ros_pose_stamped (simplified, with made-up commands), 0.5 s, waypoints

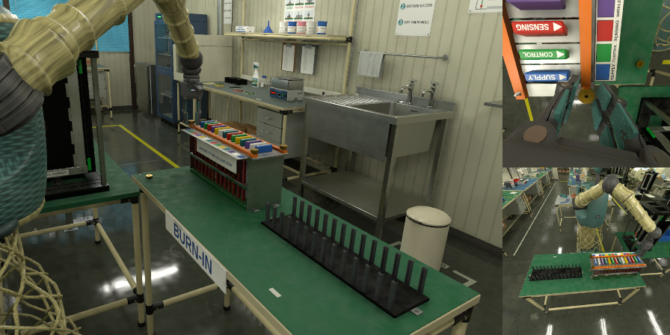R 804 208 216, 0 0 -100, -89 46 0, 32. Base. Camera -84 -1080 538, 65 69 -32, 73 -68 4
pose: {position: {x: 0.8043, y: 0.2078, z: 0.2162}, orientation: {x: -0.519, y: 0.855, z: 0.001, w: 0.000}}
gripper: {position: 0.0322}
base: {forward: 0.0000, left: 0.0000, turn_left: 0.000}

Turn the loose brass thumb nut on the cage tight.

pose: {position: {x: 0.8046, y: 0.2083, z: 0.2285}, orientation: {x: -0.601, y: 0.799, z: 0.002, w: 0.000}}
